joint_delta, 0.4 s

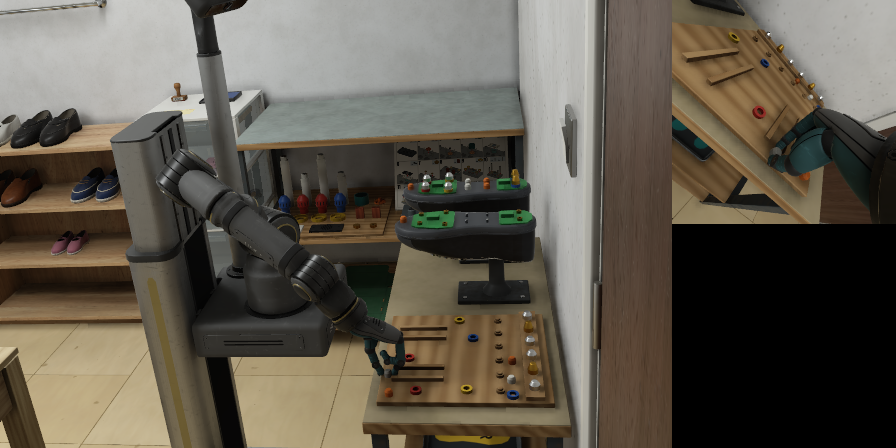R joints -52 -43 -103 122 -21 27 -45, 325 -281 23, 0 0 -100, 100 0 0, 4, tips 13 27 104, 13 51 106, 5 36 62. Torso joints 406. Base. Camera 515 -1448 790, -20 90 -38, 98 17 -11

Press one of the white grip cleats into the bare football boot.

R499500498500499500500496t501511496i502486495m500500498 B500500500
